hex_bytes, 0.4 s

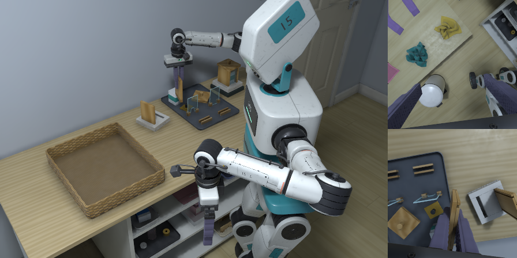R -58 1003 1681, 1 100 0, -94 1 -34, 11. L 47 904 749, 0 100 0, -8 0 100, 128. Base. Camera 1196, 1 60 80, 100 -2 0

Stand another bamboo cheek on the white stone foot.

72DBDAA3E7FB7FB2C3FF0800800800800800800000800800800
